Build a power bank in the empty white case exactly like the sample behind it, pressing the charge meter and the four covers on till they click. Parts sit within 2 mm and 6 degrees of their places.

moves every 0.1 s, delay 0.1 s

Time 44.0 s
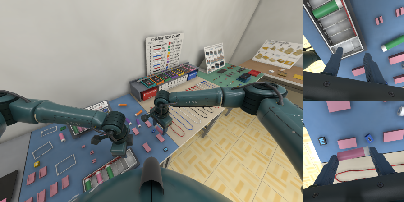C541 R509623328500600500436500577065e578549308 L469623298500600500499500600043e395548293 E500541

B502502477
B501501489
hold
hold
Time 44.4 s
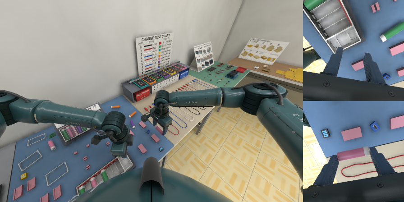C541 R509623328500600501436500577065e580549307 L469623298500600500499500600043e397549295 E500541

hold
hold
R494500495 L494497501500499500500
R486500488 L486493503500498500500
R476499480 L472489506500496500500
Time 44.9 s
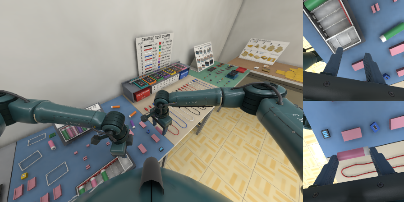C541 R508623327500600501436500577065e579549307 L468623298500600500499500600043e395548295 E500541

R467498473 L459485509500494500500
R460498467 L448483512500492500500
R456498463 L441483513500492500500
R455498462 L439484513500492500500
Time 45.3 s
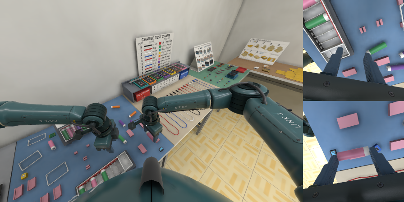C541 R495623316500600501436500577065e568550310 L451617302500600501490499599043e381544281 E500541

R455499462 L438485513500491500500
R455502463499499500500 L438487513499491500500
R456504464 L438488513499491500500
R461508467 L437489515500491501500
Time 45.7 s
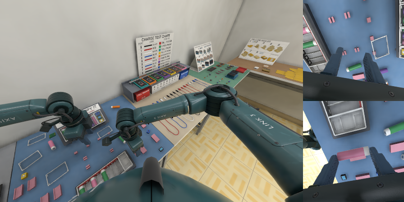C541 R475622299501600500436500576065e549553310 L424610308501600500477500597043e369541259 E500541

R470511474 L438491515500491501500
R481513484500500501500 L438493515500490501500
R492513494 L439495515500490500500
R498509498 L438499517500489501500
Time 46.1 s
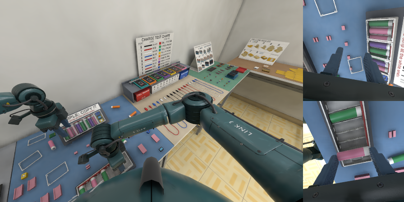C541 R462627288500600500435500576065e534558306 L397606315501600500463500593043e366541247 E500541

L440503517500489501500
L445507516500490501500e501498508
L452511514500491501500e502498512
Re500499501 L462515512500492501500e503499515
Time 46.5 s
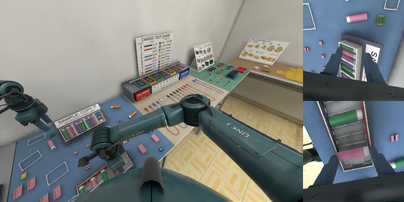C541 R461629287500600500435500576065e533559305 L370607321501600500449501586043e366541248 E500541

L470519510500493501500
L474524511501494501500
L477532509501494500500
L481541507500495500500
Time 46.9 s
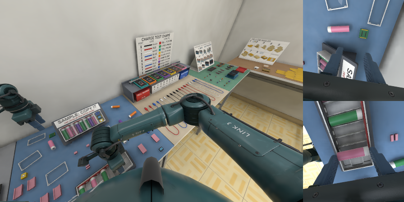C541 R461629287500600500435500576065e533558306 L355615326500600500440500580043e367541255 E500541

L486547506500496501500
L493540504
L498528501
L501513500
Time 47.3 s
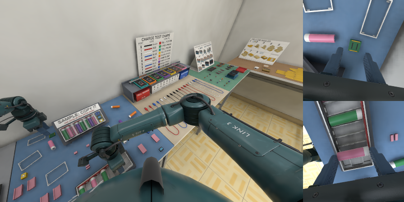C541 R461629287500600500435500576065e533558305 L349633328500600499435501576043e371547264 E500541

L501504500
hold
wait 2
R500501500 L500501500
R499503500 L500504500
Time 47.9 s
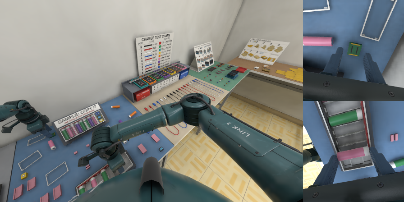C541 R461629287500600500435500576065e533558306 L349636328500600500435500576043e372549265 E500541

R499504500 L499506501
R499504500 L499506501
R499504500 L499505500
R500504500 L500505500
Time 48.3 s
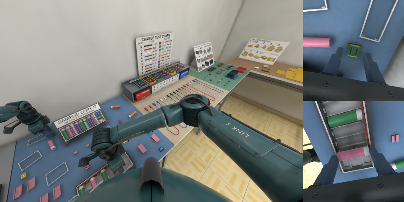C541 R461630287500600500435500576065e533559305 L349638329500600500435500576043e372550266 E500541

R500504500 L500506500
R500504500 L500506500
R500504499 L500505500
hold
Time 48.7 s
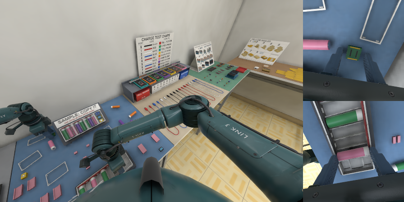C541 R461632287500600500435500576065e533560305 L349641328500600500435500576043e373551267 E500541

R500501500
R500500500500500500508 L500500500500500500482
R500500500
hold
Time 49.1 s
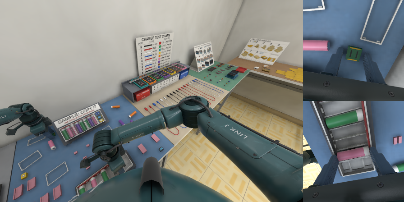C541 R461633287500600500435500576066e533560305 L349642329500600500435500576037e373551267 E500541

hold
hold
hold
R501493501 L500490500
R504486502500500500460 L500478500
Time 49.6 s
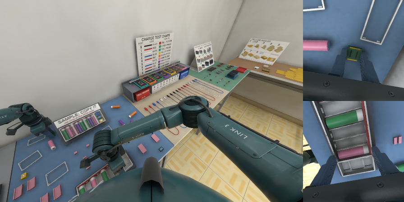C541 R461633287500600500435500576073e533560305 L349641328500600500435500576027e373551267 E500541

R515484506 L503465499
R528485511 L508457497
R540490516 L512455496
R549495520 L515459495
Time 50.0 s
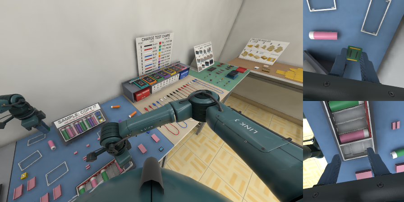C541 R470626291500600500435500576050e540556308 L351625328500600500435500576027e370545261 E500541

R553499522 L517466494
R553503522e554489501 L519471495
R553507521e551492496 L522473493
R551510521500501499500 L527472491
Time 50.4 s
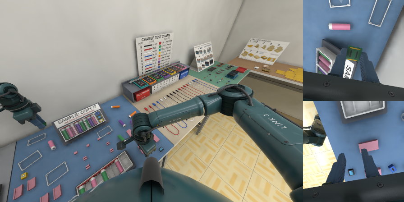C541 R493626300499600500435500576033e563553310 L359610326500600500435500576027e367541253 E500541

R545515518 L538470488
R536518514 L548469485
R522517509 L554473484
R509514504 L558478483
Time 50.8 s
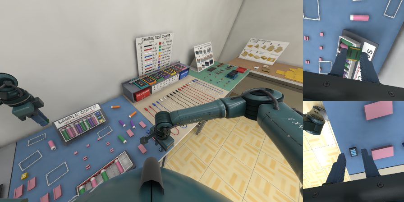C541 R511633308500600500436500577033e581553306 L377597320499600501435499576027e365540246 E500541

R502508501 L561484481
R500503500 L563490481
L563495481
Re500501500 L563500481e505493521
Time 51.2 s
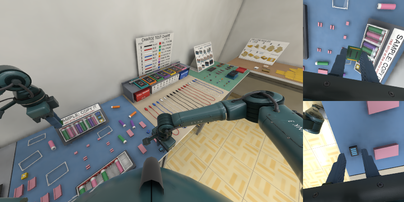C541 R512636308500600500436500577033e583555305 L403591312499600501435499576027e366539246 E500541

L564505481e507492528
L563509481e511493535
L563516481e517494543
Re499497501 L561521482
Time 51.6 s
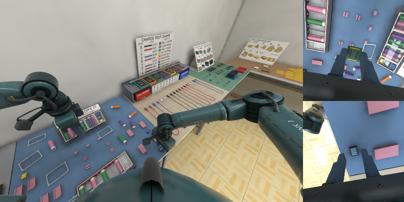C541 R512636308500600500436500577033e583555305 L430593304499600501435499576027e369536258 E500541

L559527483
L556533484
L550541485
L544547487
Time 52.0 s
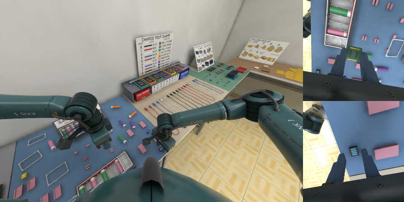C541 R512636308500600500436500577033e582555305 L455606296499600500435499576027e381536280 E500541

L533552490
L522552493
L512543496
L505529498e509514504
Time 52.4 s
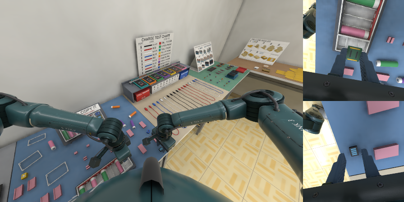C541 R512636308500600500436500577033e582555305 L468627292500600500435500576027e395549294 E500541

L502515500e505506502
hold
hold
hold
hold
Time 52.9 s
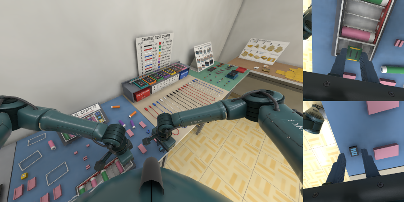C541 R512636308500600500436500577033e583554305 L468632292500600500435500576027e397553295 E500541

R500501500 L499501499
R500503500 L497503499
R500505500 L497504499
R500506501 L498504499
R500506501 L499504499
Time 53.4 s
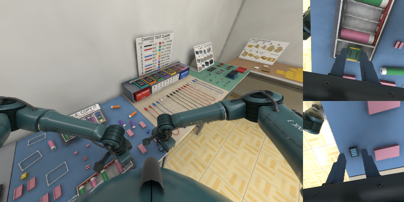C541 R512637308500600500436500577033e582555305 L468633292500600500435500576027e397554295 E500541

R500506500 L500505500
R500506500 L500505500
R500505500 L500504500
R500504500 L500503500
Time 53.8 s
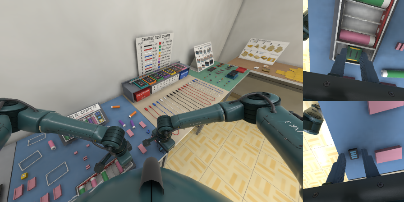C541 R512640308500600500436500577033e582557305 L467635292500600500435500576027e397555294 E500541

hold
R500501500
hold
hold
R500500500500500500480 L500500500500500500507
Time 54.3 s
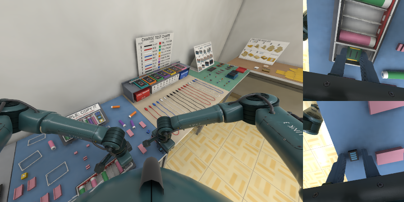C541 R512641308500600500436500577033e582557305 L467636292500600500435500576027e397555294 E500541

hold
hold
hold
hold
